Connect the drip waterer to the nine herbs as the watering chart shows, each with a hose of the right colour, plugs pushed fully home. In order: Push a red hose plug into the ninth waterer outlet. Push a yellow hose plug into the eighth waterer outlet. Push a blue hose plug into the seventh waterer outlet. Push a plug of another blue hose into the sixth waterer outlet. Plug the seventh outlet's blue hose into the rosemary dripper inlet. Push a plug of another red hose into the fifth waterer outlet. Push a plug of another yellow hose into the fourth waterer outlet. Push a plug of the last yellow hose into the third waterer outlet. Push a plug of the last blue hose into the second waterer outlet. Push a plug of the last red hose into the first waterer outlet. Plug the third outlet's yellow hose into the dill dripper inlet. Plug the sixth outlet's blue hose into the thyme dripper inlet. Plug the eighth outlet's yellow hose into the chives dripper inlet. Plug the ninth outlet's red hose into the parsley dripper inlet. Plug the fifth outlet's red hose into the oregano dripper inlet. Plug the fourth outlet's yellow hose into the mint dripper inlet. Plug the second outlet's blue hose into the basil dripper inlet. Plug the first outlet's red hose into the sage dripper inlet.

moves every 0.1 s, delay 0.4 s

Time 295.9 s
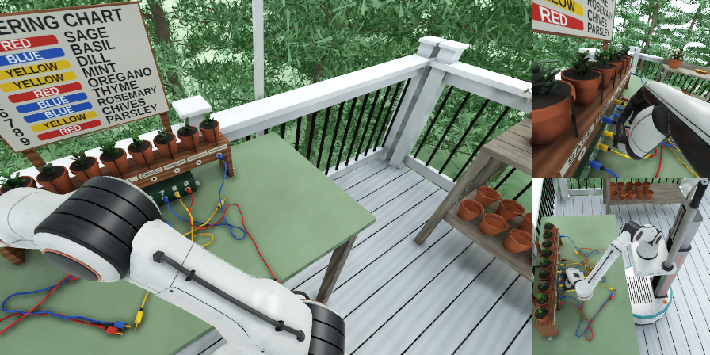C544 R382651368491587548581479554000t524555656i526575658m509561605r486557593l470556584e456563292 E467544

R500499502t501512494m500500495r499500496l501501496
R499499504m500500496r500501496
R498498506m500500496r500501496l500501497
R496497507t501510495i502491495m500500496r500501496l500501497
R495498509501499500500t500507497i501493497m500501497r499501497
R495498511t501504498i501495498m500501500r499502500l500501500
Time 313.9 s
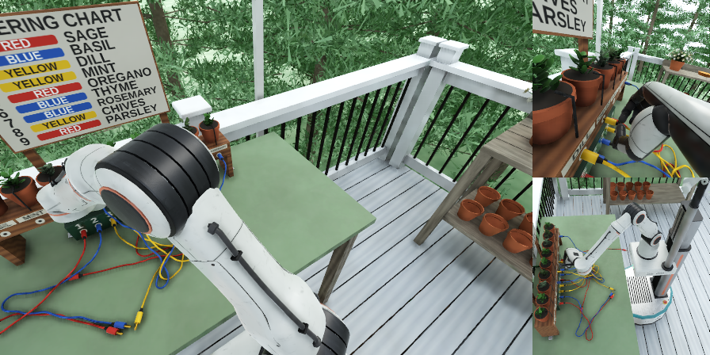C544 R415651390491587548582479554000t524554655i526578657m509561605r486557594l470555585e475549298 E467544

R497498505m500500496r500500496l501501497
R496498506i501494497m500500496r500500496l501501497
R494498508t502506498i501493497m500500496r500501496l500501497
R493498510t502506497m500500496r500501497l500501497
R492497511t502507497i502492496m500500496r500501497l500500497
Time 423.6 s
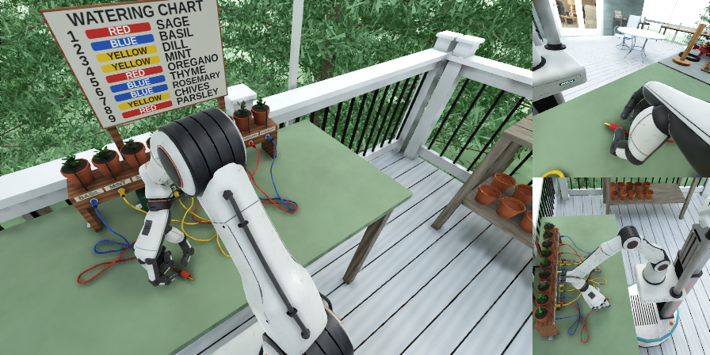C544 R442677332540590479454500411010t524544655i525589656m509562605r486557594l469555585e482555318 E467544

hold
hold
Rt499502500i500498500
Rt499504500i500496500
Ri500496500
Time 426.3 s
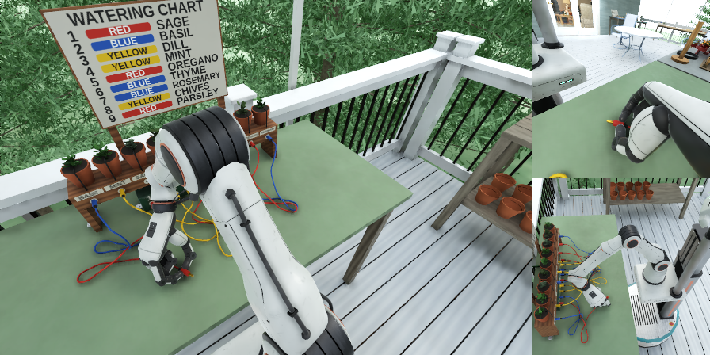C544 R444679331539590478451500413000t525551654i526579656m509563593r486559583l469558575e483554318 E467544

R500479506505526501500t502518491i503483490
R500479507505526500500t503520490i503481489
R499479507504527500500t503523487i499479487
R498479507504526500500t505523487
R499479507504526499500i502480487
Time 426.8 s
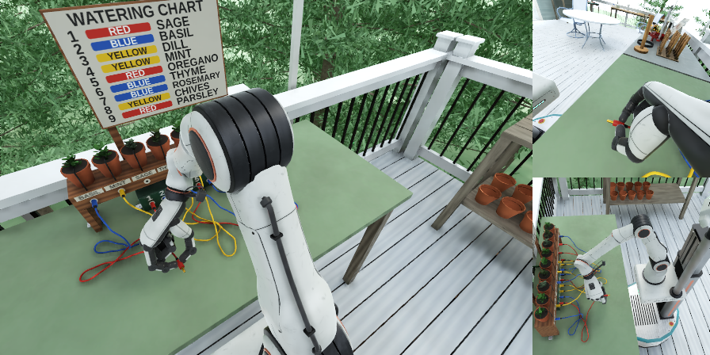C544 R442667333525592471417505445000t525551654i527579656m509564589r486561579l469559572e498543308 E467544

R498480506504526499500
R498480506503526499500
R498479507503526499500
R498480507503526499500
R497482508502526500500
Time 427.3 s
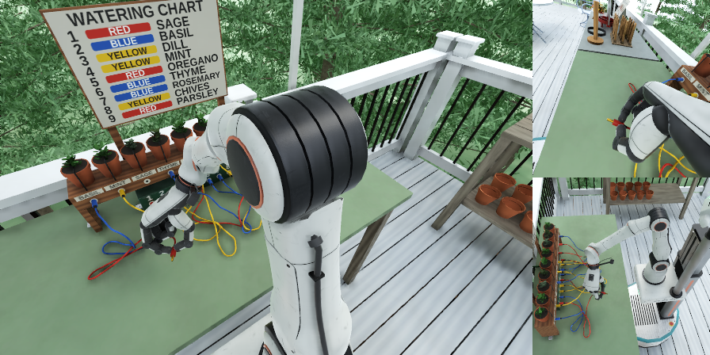C544 R440656337511594469401509494000t523552654i527578657m509564589r486561579l469559572e511535292 E467544

R496483511502526500500
R495485513502526500500
R494488513502525500500
R493491514502524501500
R493494513503521501500
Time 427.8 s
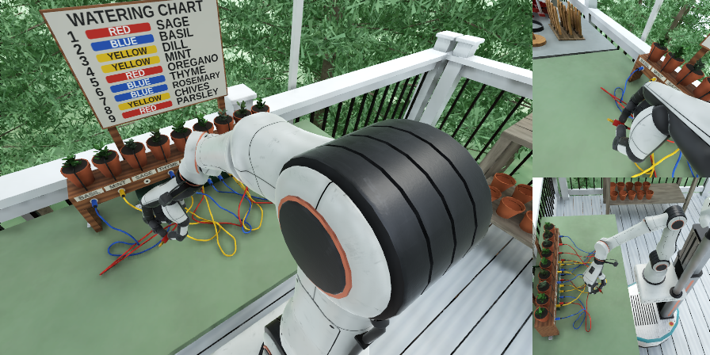C544 R438647341499595470409511539000t523552654i526578657m509564589r486561579l469559572e522533274 E467544

R494496512503519501500
R495498511502517501500
R495500511502516501500
R495500510502516501500
R495500510502516501500
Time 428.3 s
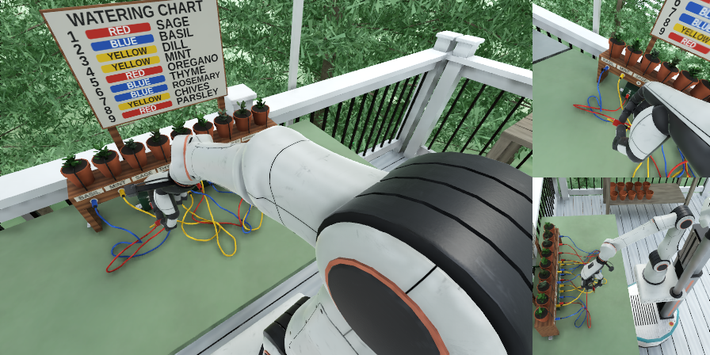C544 R434640349484596476437509578000t523552654i526578657m509564589r486561579l469559572e527534267 E467544

R495500510503515501500
R495500510503514501500
R495501510503515501500
R495501511503517501500
R494501511503518501500
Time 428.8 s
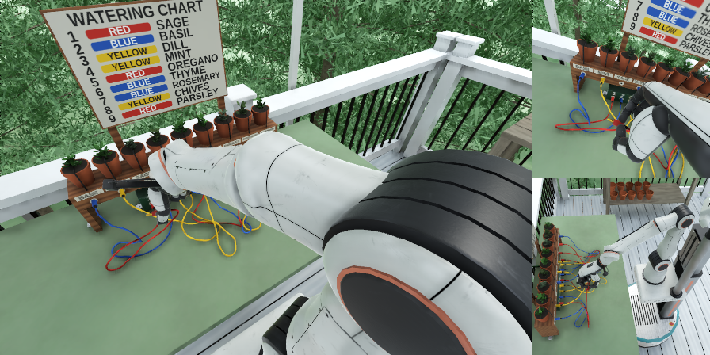C544 R430639355475596485466506594000t524552654i526578657m509564589r486561579l469559572e528534268 E467544

R493501513504520502500
R492503515505523502500t506522488
R491504517506526502500
R490505517507526501500
R489506517508526501500
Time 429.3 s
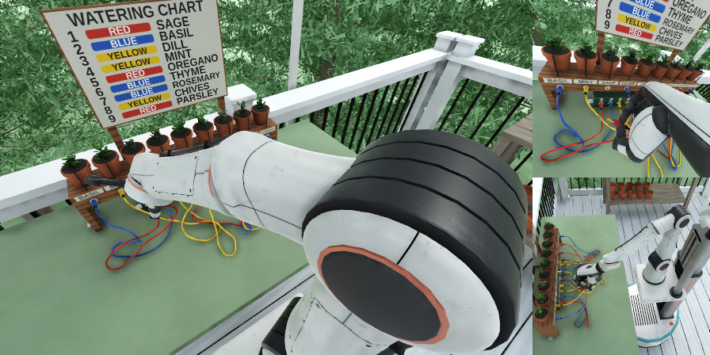C544 R427640362469595498496501600000t524552654i526578657m509564589r486561579l469559572e525533273 E467544

R490508516508526500500
R491510516507526499500
R490511516507527499500
R488514517507523499500
R487519520506519498500
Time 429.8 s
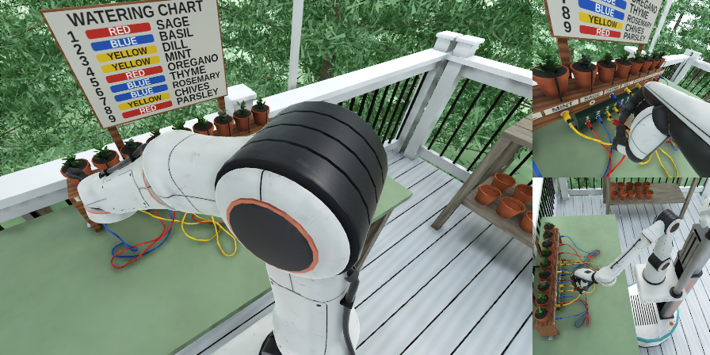C544 R422641371470593522540492591000t524552654i526578657m509564589r486561579l469559572e508534283 E467544

R490517516504513498500
R496509507
hold
hold
Rt506518491i504484490m500501499r499501499l500501499
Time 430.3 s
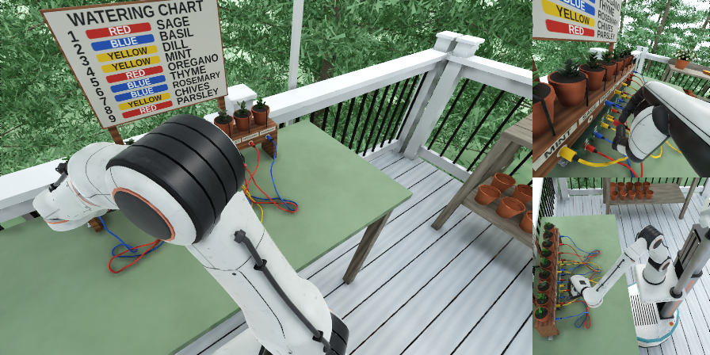C544 R417647382486588545577481561000t524552654i526578657m509564589r486561579l469559572e481545294 E467544

R499500501499500499500t505514493i503488492m500501497r499501497l500501498
R496499502496501498500t505510495i502491495m500501498
R493499503494502497500t504510495r500500499l501500500
R492499504493502496500t503511495m500500501r500500501
R492499505494502496500m500499502
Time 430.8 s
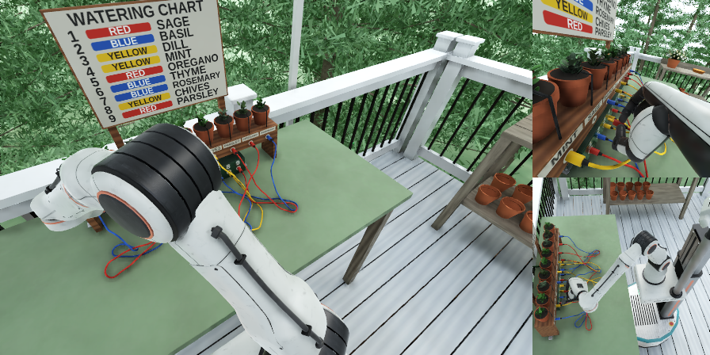C544 R415650385491587548581478555000t524552654i526578657m509564589r486561579l469559572e476548296 E467544

R494499507497501498500t503514493i502488493r500500501l501499501
R496500508t503516492i503486492
R497499506
R498499504t502512495i501489494m500501499r500500499l500501500
R499497503t502510495i499490494
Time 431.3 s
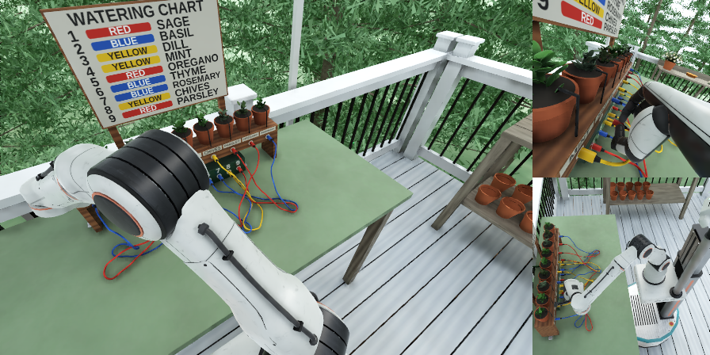C544 R411651386498592539581479554000t526551654i526579657m509565588r486562578l468560571e471552299 E467544

R499496503t503512494i500489493m500500501l501500500
R499497503t503510495i501491495m500499501r499500500
R500497503t503511495
R500497503t503514493i502488493
R499498504t503516492i503486492
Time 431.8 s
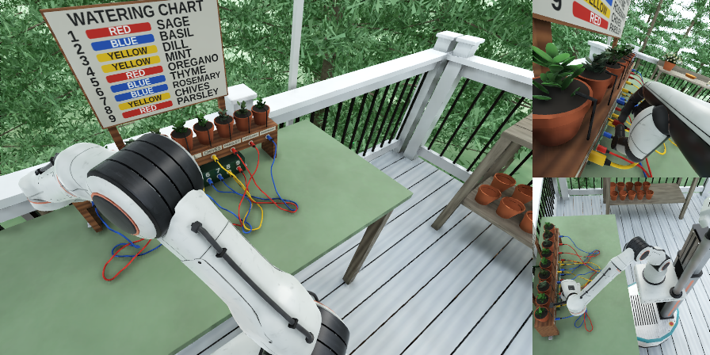C544 R409651389499592538581479554000t526551655i526578657m509565588r486561578l468560572e469555301 E467544

R498498504t504518490i504484490
R498498504t504521489i504482489
Rt504523488i504480487
Rt504523487
hold
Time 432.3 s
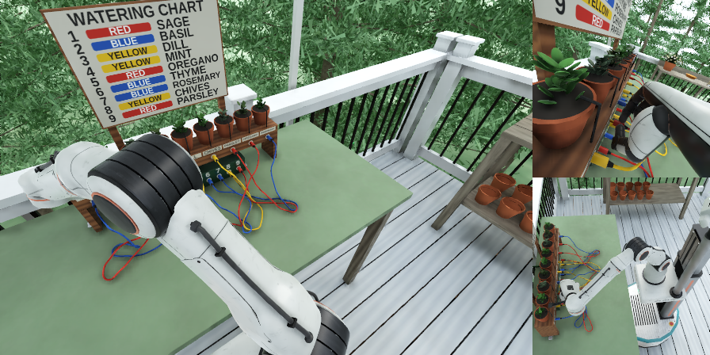C544 R408650391499592538581479554000t525552655i526579657m509564589r485561579l469560572e469555302 E467544

hold
R501499500t503514493i503487493
Rt500502499i500498499l500500501
R501499500t500499500i500501500l500500501
R501499499t500498500i499502500l501500500
R504500496503499502500t500497500i500502500l501500500
R508501492506498504500t500497500i500502500
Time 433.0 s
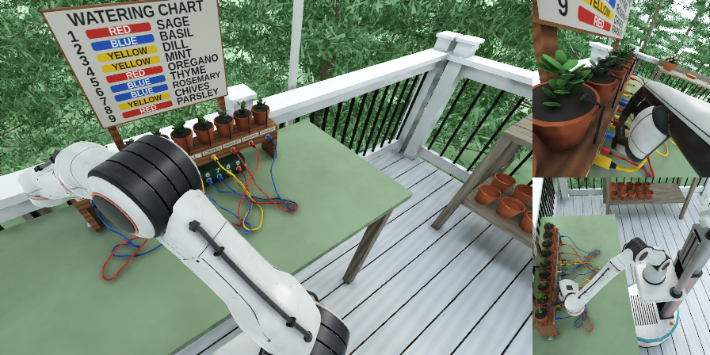C544 R407650391499592539581479554000t525552655i526579657m509564589r485561579l469560572e468556302 E467544

R509500490507498505500t499496500i499506500m500499505r500498503l501498503
R508500490506499504500m500499508r500498505l501498504
R506500494504499502500t499500500i499503500m500499508r501497510l501497508
Rm500500509l501499505
Rt500501500m500499507r500500505
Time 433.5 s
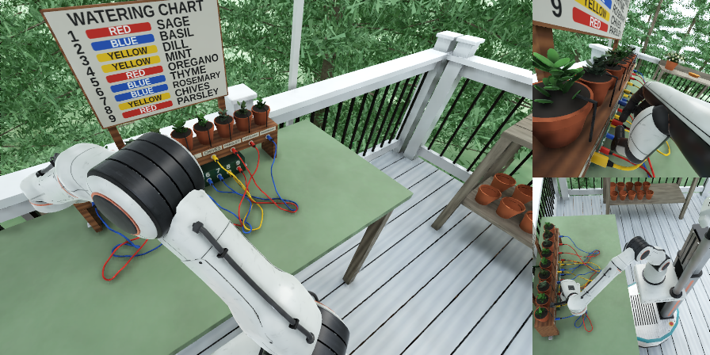C544 R408651390496591541581479554002t525549655i526581657m509564589r485561579l468560572e470553300 E467544

Rr500500503l501500502
Rt500503500i500496500m499500504r500499504l501499505
Rt500505500i501494500
Ri501494499
Rt500503500i501494499
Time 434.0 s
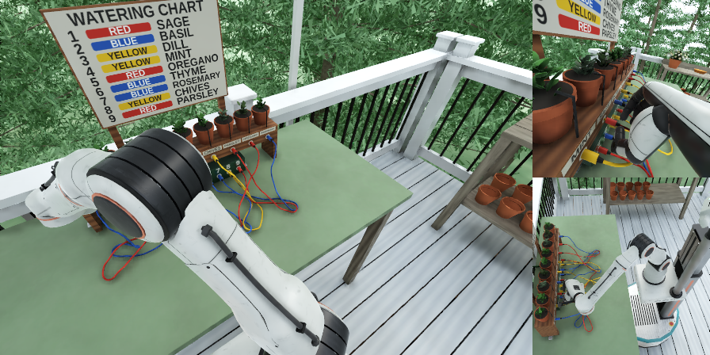C544 R410651388491587548581478555006t524547655i525587657m509562602r486558590l469556580e473551298 E467544

Rt500503500i500494500
Rt500503500i500495500
Rt500504500i500495500
Rt500504500i501496500
Rt501502499i501496498m500500499
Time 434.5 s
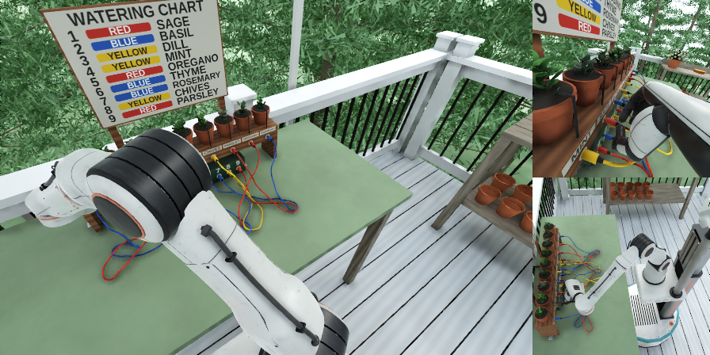C544 R410651388491587548581478555000t524552655i526580657m509562605r486557594l470555585e473551298 E467544

Rt501504498i501494497m500500497r500501497l500500498
Rm500500496l500501497
R500499502m500500496r500501496l501501497
R499498503m500500497l501501497
R497498505r500500498
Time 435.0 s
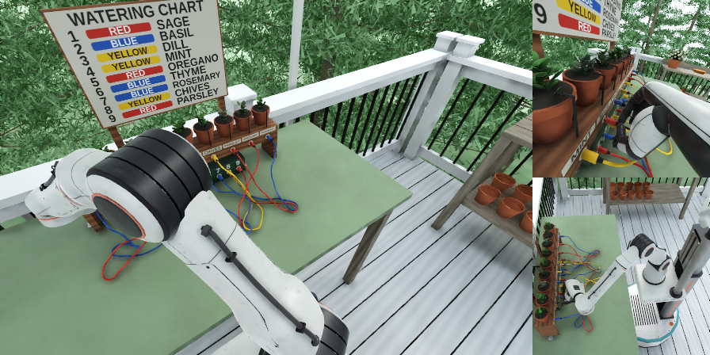C544 R410651388491587548581478555000t524555656i527576658m509562605r486557594l470555585e473551298 E467544

R495498507t501505498m500500499
R494498508500500501500
R493497510t501506497i501493496m500500498r499501498l500500499
R493497511
R493497510t502507497i502492496m500500497r500501497l500500498
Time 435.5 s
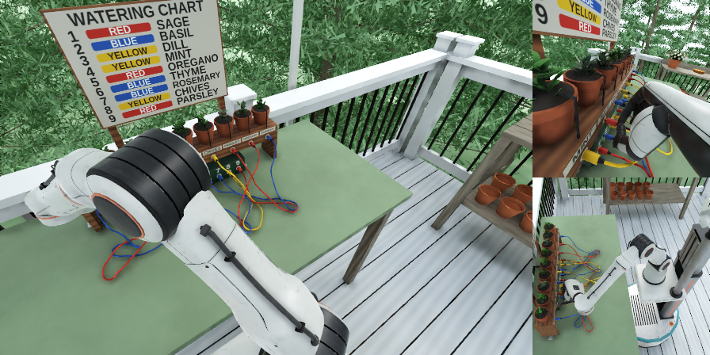C544 R410651388491587548581478554000t524555655i526576658m509562600r486558589l470557580e472551298 E467544

R495498508
Rt502508496i502491495m500501497r500501497l500501498
hold
Rt502509496i502489495m500501497r499501498l501501498
hold
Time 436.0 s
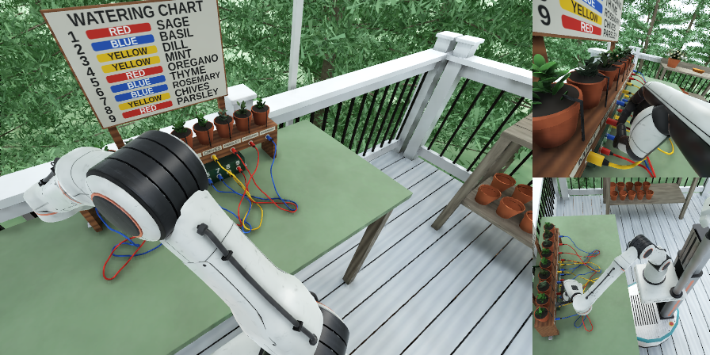C544 R408650390491588548582479554000t523555655i526576657m509562598r486558587l470557579e471552300 E467544

Rt502510495i502488494m500500498r500501498l501500498
R495498508m500500498l500500498
R498498503t502503497i501497496m500499502r500500501l501499501
R501499499t501490500i499512499m500501505r500497505l500499502
R502499498t500481501i497521499m500499507r500497510l501498508
R503497498t499479503i497522501l500499506
R503482497499500501500i498511500m500500503r500500506l500500504
R505467493t500496499m500500507l500500503
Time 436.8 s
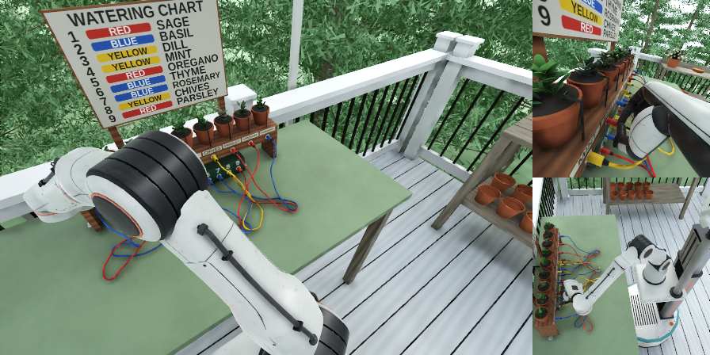C544 R408650390491587548582479554000t523555655i526576657m509563592r486560582l469558574e471552299 E467544

R512464483498500503500
R517473474496500505500t500500499
R519485467496500505500l501499501
R519495462496501504500
R520500459496501504500
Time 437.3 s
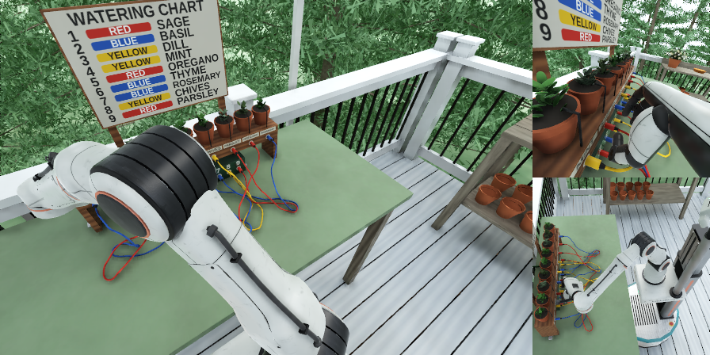C544 R409643387490587547581480555026t524534656i523599656m509562602r486557593l469556583e476548296 E467544

R520501459495500505500
R520505459495500505500
R517508463495500504500
R510506478
hold
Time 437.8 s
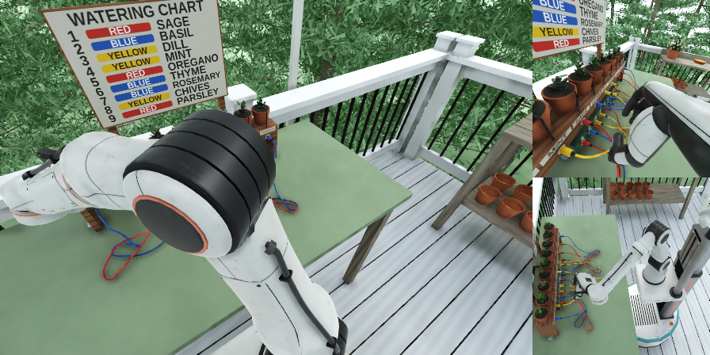C544 R417635371483589542583490555026t524534655i523599656m509562606r486557594l470555585e493538286 E467544

hold
hold
hold
hold
hold
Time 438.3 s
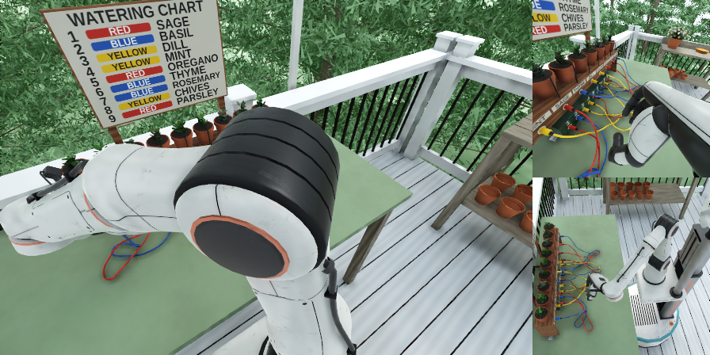C544 R425638354476590537583499556025t524534655i523599656m509562606r486557594l470555585e503535281 E467544

hold
hold
hold
hold
hold
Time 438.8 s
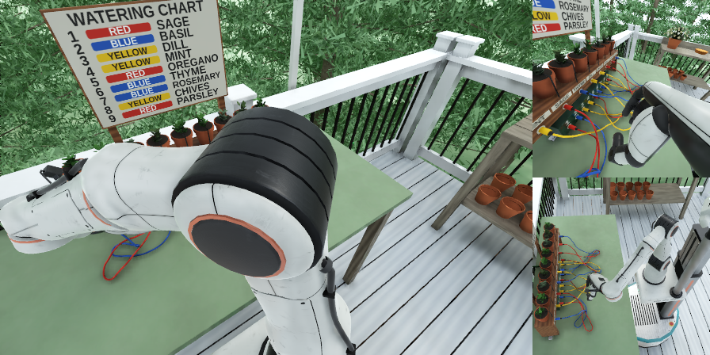C544 R425638354477590536583499556025t524534655i523599656m509562606r486557594l470555585e503535281 E467544

hold
hold
hold
hold
hold
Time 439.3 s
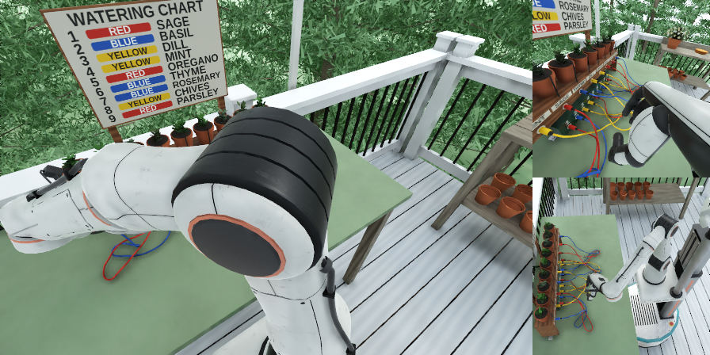C544 R425638354477590536583499556025t524534655i523599656m509562606r486557594l470555585e503535281 E467544

done
